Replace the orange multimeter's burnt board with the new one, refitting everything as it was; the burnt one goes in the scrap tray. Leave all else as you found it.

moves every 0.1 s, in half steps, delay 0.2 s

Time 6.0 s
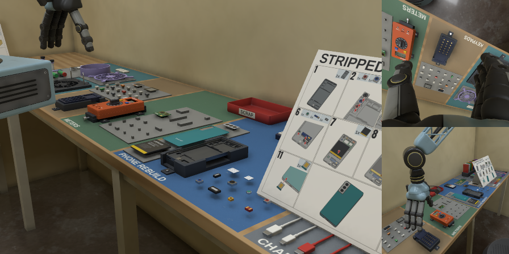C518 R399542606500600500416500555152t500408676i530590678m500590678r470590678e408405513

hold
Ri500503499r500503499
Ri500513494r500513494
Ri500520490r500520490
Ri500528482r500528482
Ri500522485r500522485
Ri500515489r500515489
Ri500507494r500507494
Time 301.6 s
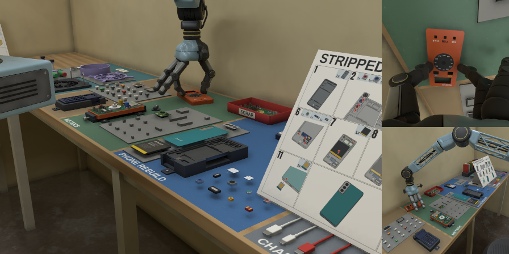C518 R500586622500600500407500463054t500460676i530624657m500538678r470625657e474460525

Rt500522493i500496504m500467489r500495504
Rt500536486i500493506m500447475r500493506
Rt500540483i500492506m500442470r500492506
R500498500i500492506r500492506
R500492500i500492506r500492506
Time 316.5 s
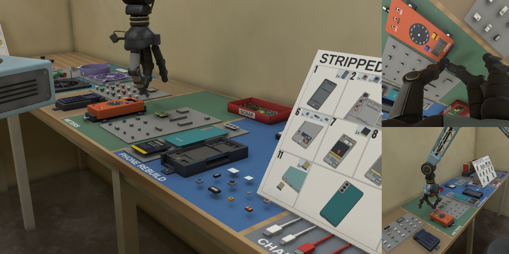C518 R458571585500600500543500590005t500486676i530594676m500514678r470597676e426413518

R440508472500546500500e446490499
R453512478499530502500e465494500
R471516485499514502500
R485514494
hold
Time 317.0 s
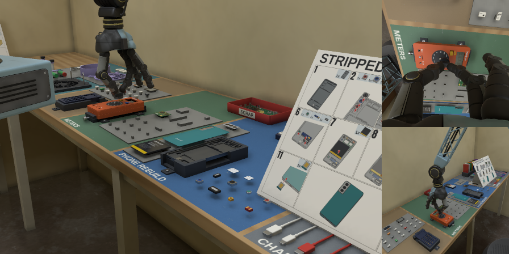C518 R441572577500600501580500560005t500486676i530594676m500514678r470597676e410409517

hold
R500500500
hold
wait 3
R500504500
R500506500
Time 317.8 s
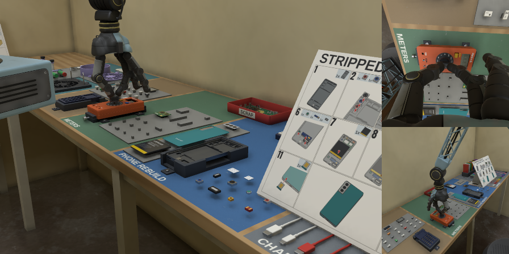C518 R439574576500600500581500559005t500486676i530594676m500514678r470597676e410409518

R500508500
R500508500
R500506500
R500504500
R500504500
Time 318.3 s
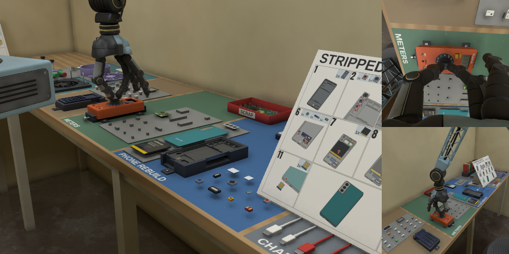C518 R439576576500600500581500559005t500486676i530594676m500514678r470597676e410410519

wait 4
R500508500
R500514500
R500520500
R500524500
R500530500
R500532500
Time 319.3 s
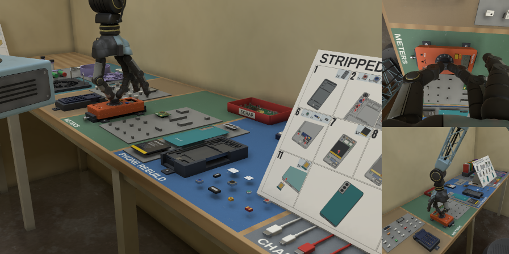C518 R439576576500600501581500559005t500486676i530594676m500514678r470597676e410411519

hold
R500530500
R500520500
R500510500
R500502500
R500496500
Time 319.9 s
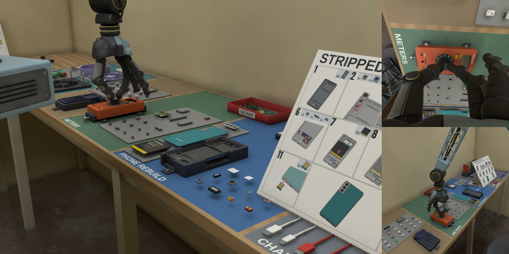C518 R439576576499600500581500559005t500486676i530594676m500514678r470597676e411411519

hold
hold
R500496500
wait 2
R500498500t500532480i500503499m500452466r500502499
R500500500t500515491i500514493m500473484r500513492
Rt500494498i500523487m500501497r500517490
R500498500t500487500i500522486m500512500r500521485
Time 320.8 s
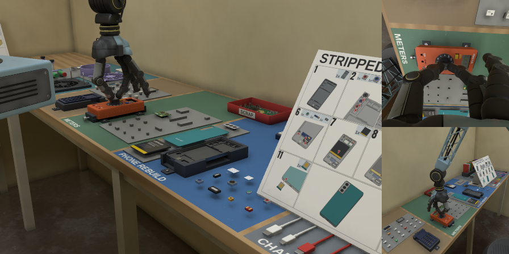C518 R439576576500600500581500559005t500486676i530595676m500514678r470597676e410411519

R498486499t500485501i500516489m500514501r500516489
R499472497t500488502i500510491r500511491
R501446498t500495501m500505501
R499422497i500504496m500501500
R492398494m500499500
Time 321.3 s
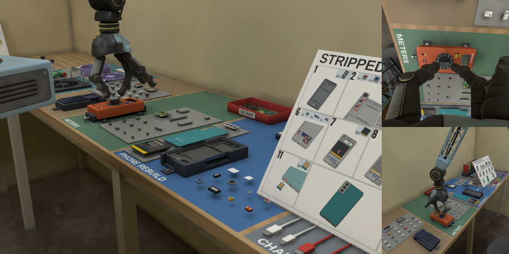C518 R439574576500600501581500559029t500473676i530622660m500525678r470622659e410409517

R482392486i500505496r500501499
R462408473i500505496
R446432459
R440466457i500501499
R445492461i500501499
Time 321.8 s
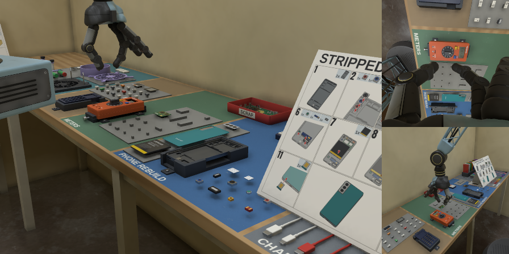C518 R435550573500600501581500559031t500472676i530624658m500526678r470625657e404396500

R464510473
R480512487
R493508495
R497504497
hold
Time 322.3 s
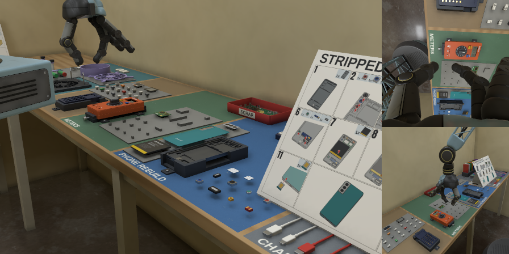C518 R424547565500600501581500559030t500472676i530623658m500525678r470625657e399391492

hold
hold
hold
hold
hold
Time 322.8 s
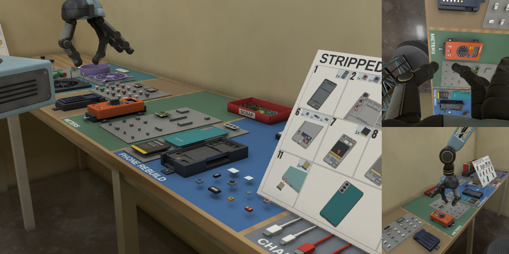C518 R424547564500600500581500559030t500472676i530623658m500525678r470625657e399391492

hold
hold
hold
hold
hold
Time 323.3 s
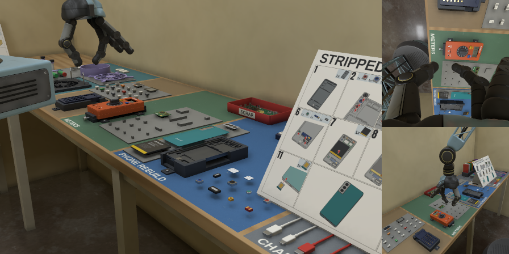C518 R424547564500600500581500559030t500472676i530623658m500525678r470625657e399391492

done
